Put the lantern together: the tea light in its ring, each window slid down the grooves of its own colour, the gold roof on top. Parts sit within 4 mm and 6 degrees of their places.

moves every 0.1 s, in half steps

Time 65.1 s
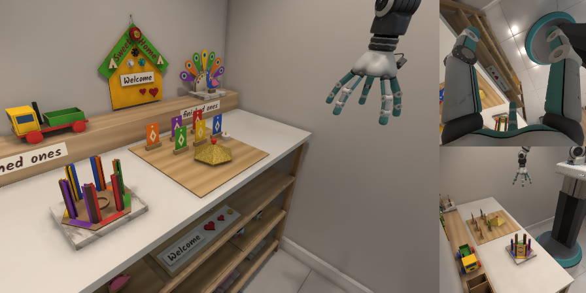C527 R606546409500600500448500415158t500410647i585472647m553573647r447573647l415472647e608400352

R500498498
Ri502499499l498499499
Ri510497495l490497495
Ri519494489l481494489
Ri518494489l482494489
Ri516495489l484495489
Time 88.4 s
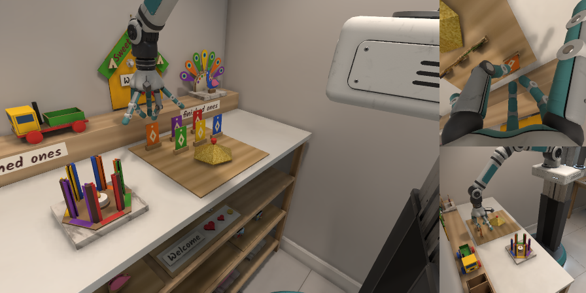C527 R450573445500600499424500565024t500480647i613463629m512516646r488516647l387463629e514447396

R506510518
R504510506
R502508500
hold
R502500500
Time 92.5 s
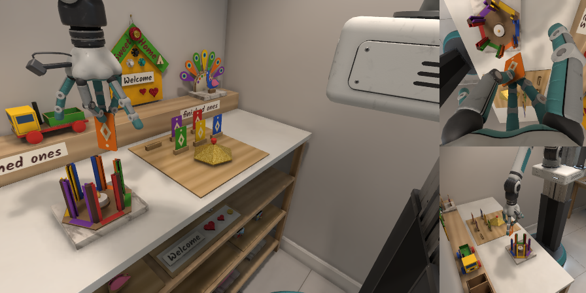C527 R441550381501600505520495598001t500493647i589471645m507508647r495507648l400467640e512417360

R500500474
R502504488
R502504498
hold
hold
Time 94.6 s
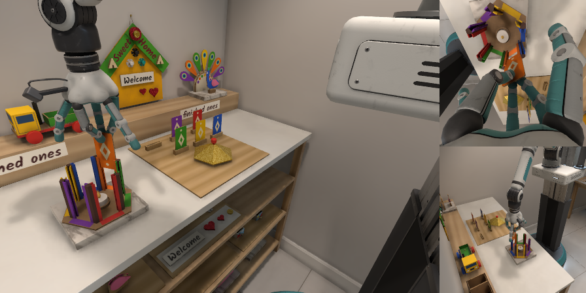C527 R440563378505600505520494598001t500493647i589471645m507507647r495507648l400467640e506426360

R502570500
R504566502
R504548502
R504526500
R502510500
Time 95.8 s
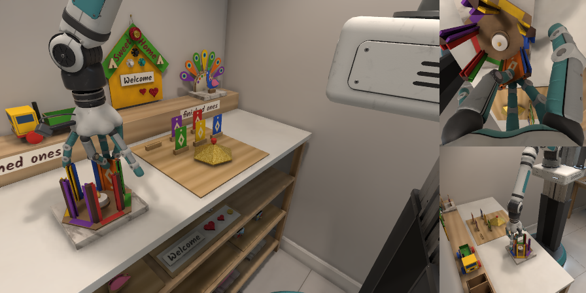C527 R440579378505600505520494598004t500492648i589471645m508508647r494507649l400467640e501437361

Rt500499499r500501499
Rt500499499i502499499m501501499r499501499l499500499
R502498500t500495499i503499499m502504499r497504499
Rt500491499i513496493m504507500r496506499l493498495
Rt500489499i516495491m505509500r495508499l491497492
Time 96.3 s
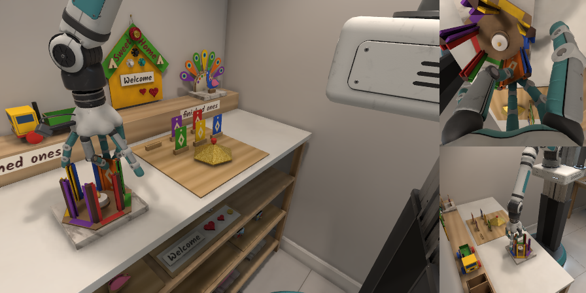C527 R440579378506600505520494598012t500486646i593470643m510512646r492511647l398467638e501437361

Rt500493500i515495490m503506500l491497492
Ri512496491m501503500l493498494
R502496500i505498496m499500500l495498496
R502484500
R504468502500498500500i504499496
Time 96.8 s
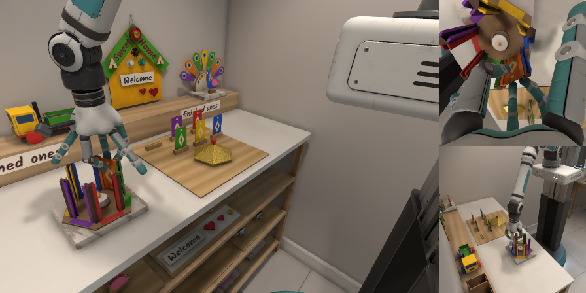C527 R440578378506600505520494598025t500479646i609464632m512517646r488517646l387463629e501436361

R506450506498492500500
R512438516498484500500
R526444542498474500500
R541458568498466502500
R549480585498462502500
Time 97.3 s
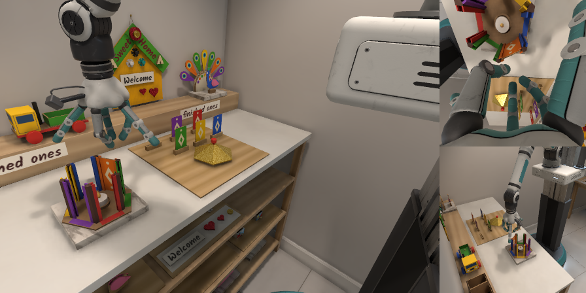C527 R445565386504600504502496600025t500479646i613464629m512516646r488517646l388463630e508425365

R551496589498460502500
R551506589498460500500
R551510587498460500500
R551512587498460502500
R553512587498462502500
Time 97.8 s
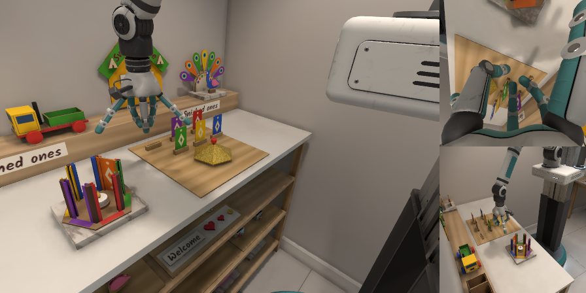C527 R458566409501600503465498594025t500479646i613464629m512516646r488517647l388463630e514424378

R551512589498462500500
R551512589498460500500
R551514587498460500500
R551514585498462500500
R543514574498466500500
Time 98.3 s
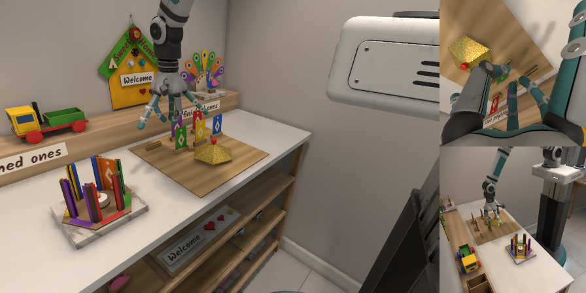C527 R471570432500600500435500576025t500479646i613464629m512516646r488517647l388463630e521428392

R535514558498474500500
R524514540500486500500
R516514522
R508510510
R504508502
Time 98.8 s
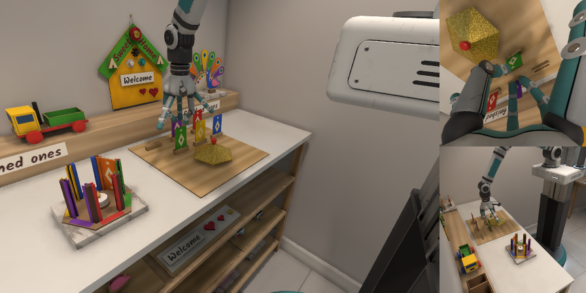C527 R477574442500600499426500567025t500479646i613464629m512516646r488517647l388463630e523432399

hold
hold
hold
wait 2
R500500498
hold
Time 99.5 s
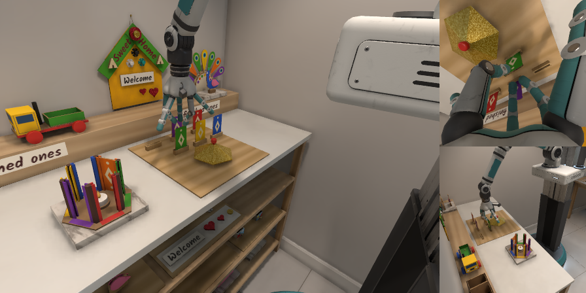C527 R477575442500600500426500567025t500479646i613464629m512516646r488517647l388463630e523433399

hold
hold
R502512500t500503500m499498500r502497500
R500528498t500505500m498497500r503496500
R500532498m498496500
R502526498t500505500m498496500r503496500
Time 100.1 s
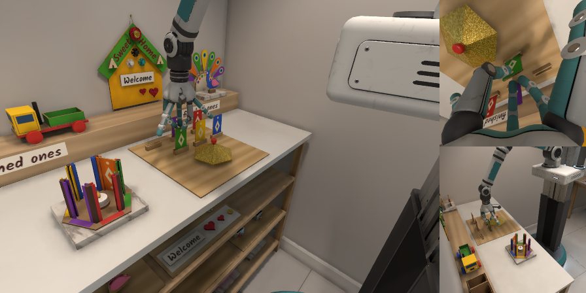C527 R476580442500600500426500567018t500483647i613464629m510514646r490514647l388463630e522436400

R504518500t500505500m497496500r503496500
R502510500t500505500m497496500r503496500
R502502500t500505500m497496500r503495500
Rt500505500m497496500r503495500
Rt500505500m497496500r504495500
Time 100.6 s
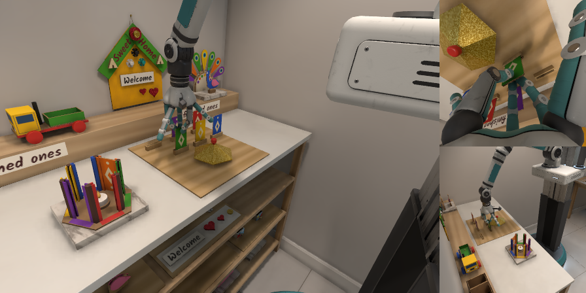C527 R477583442500600500426500567005t500490647i613464629m507509647r493508648l388463630e521438400

Rt500505500m496495500r505494501
Rt500502499m496496501r503497499
Rt500505496i499500501m496496496r505494495
Rt500510493i495502505m494493493r507491491l504501503
R500488500t500512492i494502505m493492491r508490491l507502506
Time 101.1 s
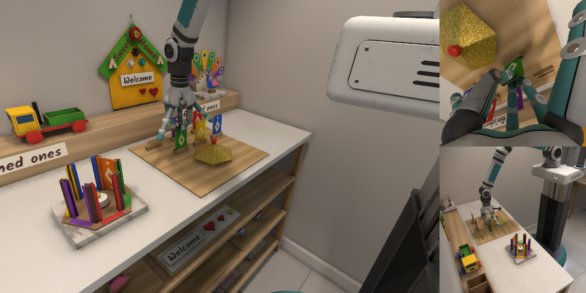C527 R477583442500600500426500567002t500492647i612464630m507507648r494507648l388464630e521438400

R500472498i494502505r508491492
R498454492500496500500i494502505l506502505
R496440478500488500500t500510494i494502505l506502505
R485436450500476502500i494502504l506502505
R473440422502466502500i494502504l506502504
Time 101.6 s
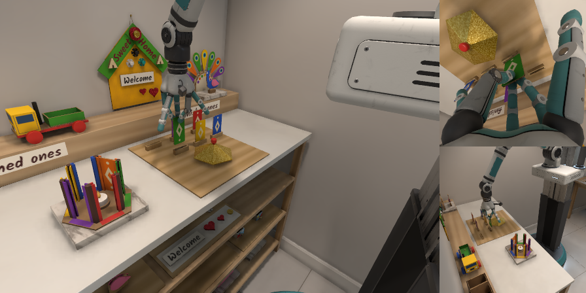C527 R474571437499600500420499560001t500493646i602467638m507507647r494507648l397466638e523428395

R467446406502462500500i494502504l503501502
R467450400500460500500i493502504
R467456400500460502500l502501501
R467456402500460502500
R465456402498462502500i496501502l503501502
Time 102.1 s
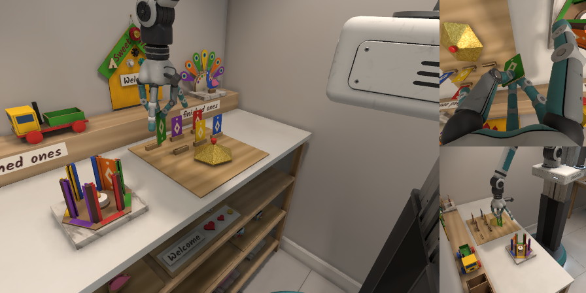C527 R465558411498600501404498527001t500493646i594470643m507507647r494507648l403468641e521415378

R465456402498462502500i496501502l504501502
R467458402500460502500
R467458402500460502500
R467460402498462502500i498501501l502501501
R467468404498462502500
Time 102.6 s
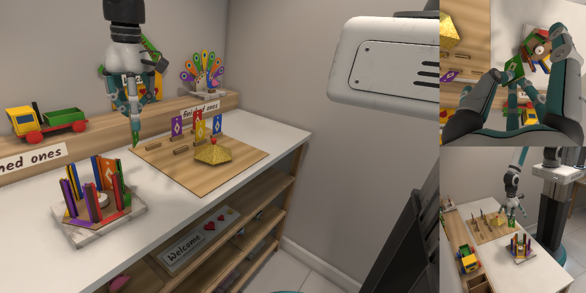C527 R455547384496600500400496491001t500493646i590471645m507507647r494507648l407469644e521408363

R471488416498466502500m492492494l503501501
R477508432498474500500
R488522460498484500500
R496526482l501501501
R502520496
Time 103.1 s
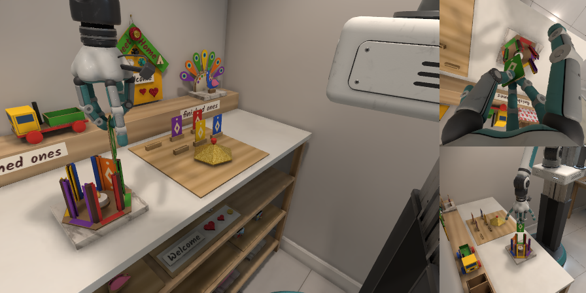C527 R449550369496600499404496471001t500493646i589471645m506508647r494507648l410471645e517410356

R502510500
hold
hold
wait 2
R504500502
hold
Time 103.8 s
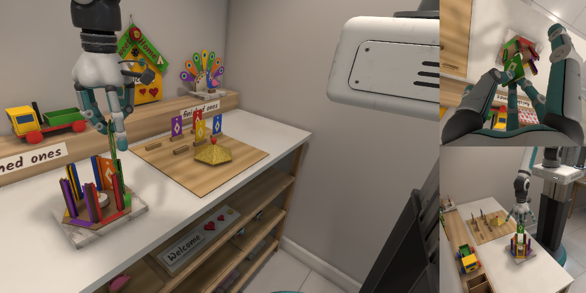C527 R449551369496600499404496471001t500493646i589471645m506508647r494507648l411471645e517411357

R504498502
hold
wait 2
R506502500502496500500
R508506500502492500500
R506506500
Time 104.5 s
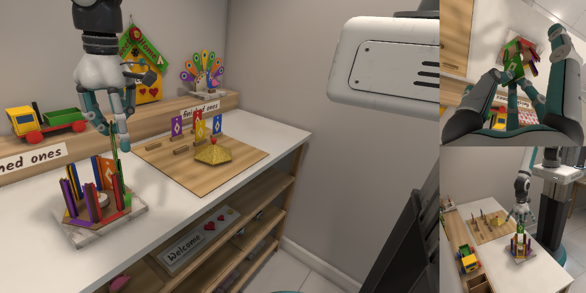C527 R450552369496600499405496469001t500493646i589471645m506508647r494507648l411471645e516411356

R504506500
R502506500
R502506500
R502508502
R504512502
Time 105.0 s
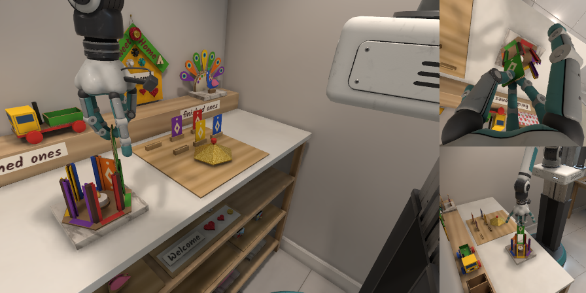C527 R450555369496600499405496468001t500493646i589471645m506508647r494507648l411471645e515412357

hold
hold
hold
R502516500
R502534500
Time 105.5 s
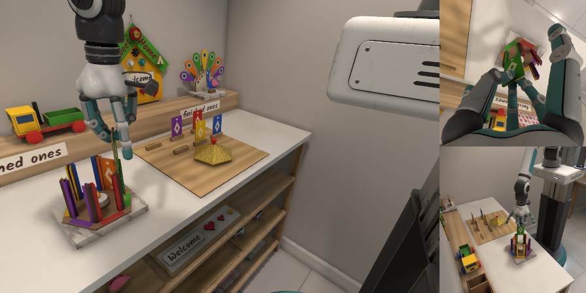C527 R450557369496600499405496468001t500493646i589471645m506508647r494507648l411471645e514414357

R502554500
R502564500
R504570500
R504566500
R504548500
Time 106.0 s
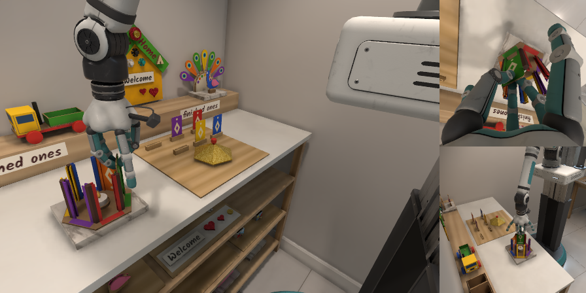C527 R450574369496600499405496468001t500493646i589471645m506508647r494507648l411471645e506425358

R504526500
R502510500
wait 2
Rm492491493
Rt500507496m494493495r506493495
Rt500502499m498498499r502498499
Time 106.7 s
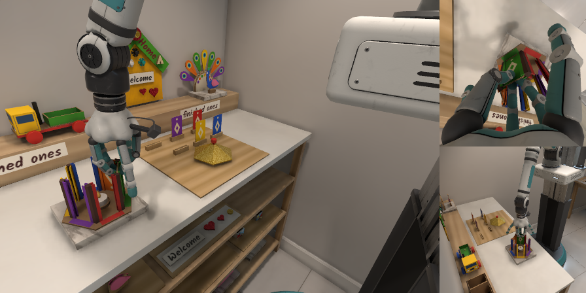C527 R450578368496600499405496468002t500493646i589471645m506508647r494507648l411471645e505428359

R502500500t500499500m500501500r500501500
hold
Rt500499499m500501499r500500499
Rm500501499r500501499
Rt500497500m502502500r498502500
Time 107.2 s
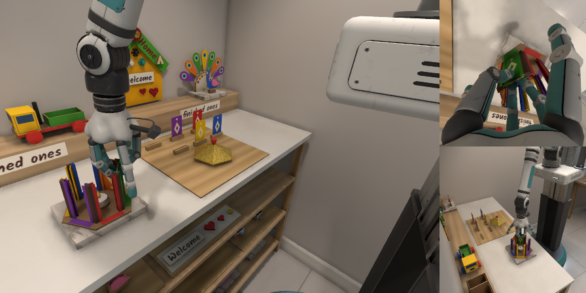C527 R450578368496600499405496468006t500491646i589471645m508510647r493509648l411471645e505428359

Rt500493500i508497496m503505500r496505499l492497496
Rt500490501i513496492m505507500r495507499l487495492
Ri518494488m503506500l484494489
Rt500495501i515495489l486495490
R504496502t500498500i512496491l489497491
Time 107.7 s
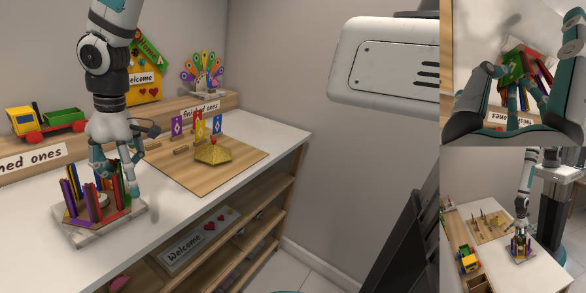C527 R450578368496600499405496468024t500481647i607465634m512516647r488516647l393465634e505428359

R504484502r500501500l493498494
R502468502498502500500i504499497l496499496
R504448508498508500500
R508436520500514498500l498499499
R513442550500522498500
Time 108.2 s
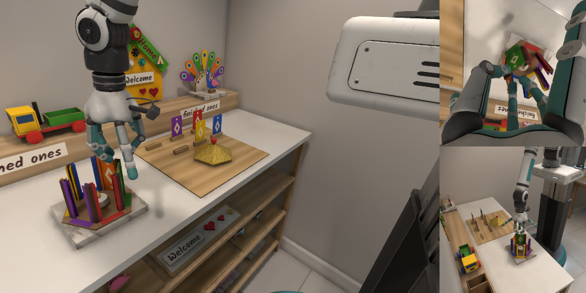C527 R450567372496600499403496475024t500480646i612464630m512517647r488516647l388463629e509421359

R517458580500528498500
R521480600500530498500
R523496604500530498500
R523506604500530500500
R523508602502532500500
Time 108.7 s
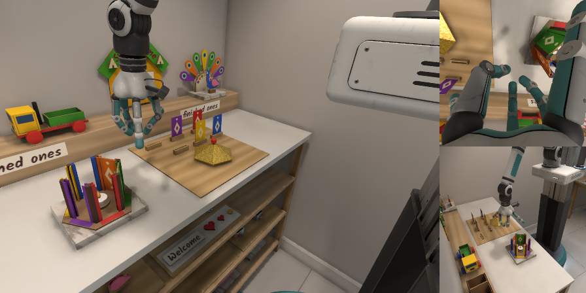C527 R456564398497600499400497503024t500480646i612464630m512517647r488516647l387463629e514420372

R525510602502532498500
R523510604500530498500
R523510604500530500500
R523510604500532500500
R523510602500530498500
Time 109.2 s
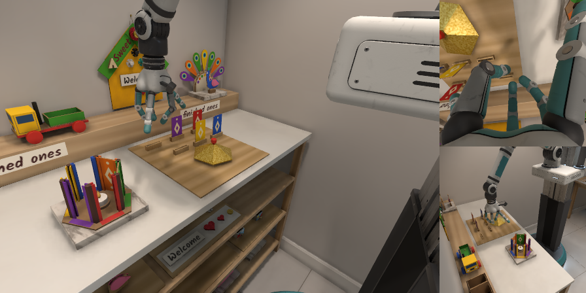C527 R462568426499600499405499532024t500480646i612464630m512517647r488516647l387463629e517427387

R523510602500530498500
R523508602502530500500
R523508604502530500500
R523510602500530498500
R523512600500530498500
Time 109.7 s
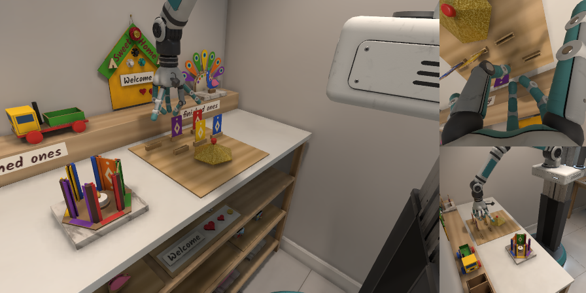C527 R467571453500600499418501557024t500480646i612464630m512517647r488516647l387463629e521438400

R519512586500526500500
R515512568500522500500
R512514546
R508516528502504500500
R504512512
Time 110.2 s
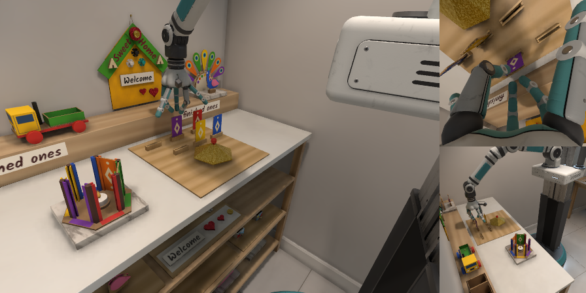C527 R470575468500600499426501567024t500480646i612464630m512517647r488516647l387463629e524449408

R502506502
R502502498
hold
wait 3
R500498498
R500498496
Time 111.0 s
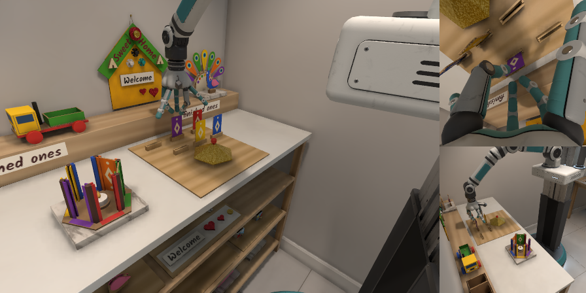C527 R470576468500600499426501567024t500480646i612464630m512517647r488516647l387463629e524450408

hold
hold
hold
R498512498t500503500m498496499r502497500
R494526498t500505500m497495499r503496500
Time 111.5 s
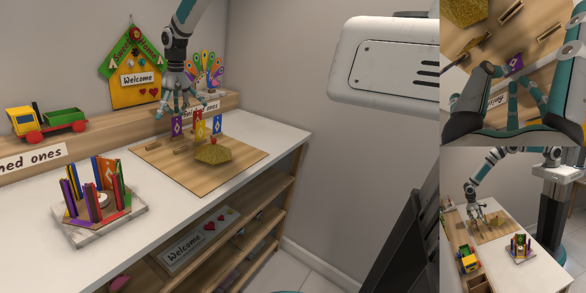C527 R470578467500600499426501567022t500481646i612464630m511515647r489515647l387463629e524451408

R496530498m497495500
R500524498502500502500t500505500m497496500r503496500
R502516498t500505500m497496500r503496500
R502510498t500505500m497496500r503496500
Rt500505500m497496500r503495500
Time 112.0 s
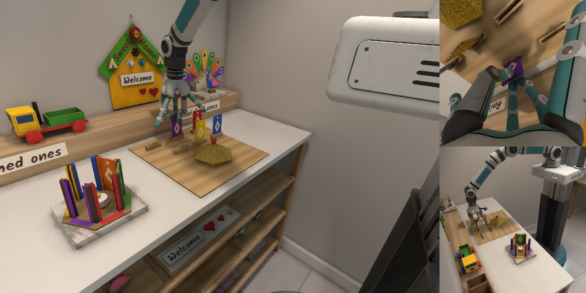C527 R469583467500600500426500567007t500489647i612464630m507509647r493510647l387463629e523456408

Rt500505500m497496500r504495500
Rt500505500m496495501r505494501
Rt500501499m495494501r505494501
Rt500505496m496496495r504495495l502501502
Rt500509494i497501503m494493492r507492491l506502505
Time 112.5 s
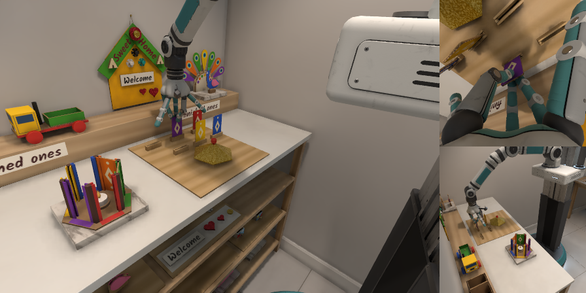C527 R469583467500600500426500567002t500491647i612464630m506506649r494506650l388464630e523456408

Rt500512492i493502506m492492490r508492489
R502488500t500510494i492502507r507492492l506502505
R502474498500502500500t500510495i493502506m492490493r508490493l506502505
R500456492500504500500i494502505l506502505
R496442478500508500500l506502504
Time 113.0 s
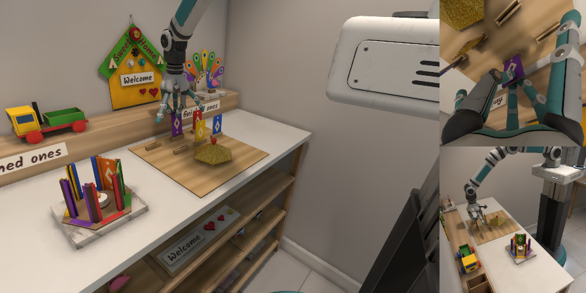C527 R469577466500600500427500569001t500494646i602467638m506508648r494508648l397466637e523452408

R487442450500514500500i497501502r508489492l506502504
R479450422500522500500m492489492l506502504
R473458404500526500500i499500501l507502504
R471464400500526500500i497501502l507502504
R473470400500526500500
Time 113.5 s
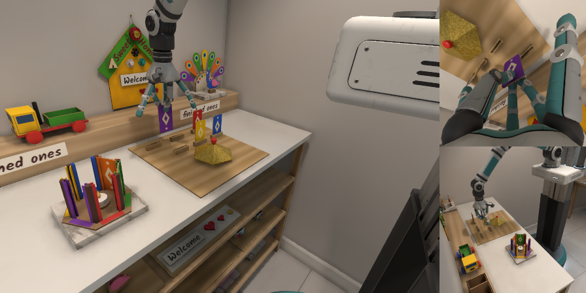C527 R462565444499600501443499582001t500494646i599468641m506507648r494507648l407469643e520434397

R473472402500526500500i498501501l505502502
R473472402500526500500
R471470400500526500500i499500501r508490493
R471470400500524500500i497501501m491490492
R473470402500524500500
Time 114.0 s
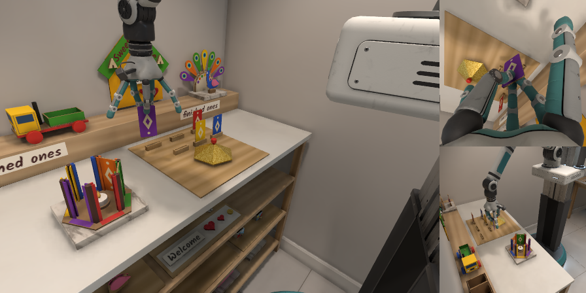C527 R454558418500600502464498593001t500494646i595469643m506508648r494508648l411471645e517423382

R473472402500526502500i500500499
R473472402500526502500i497501501
R473470402500526500500i495502502
R473470402500526500500
R471470402500526500500
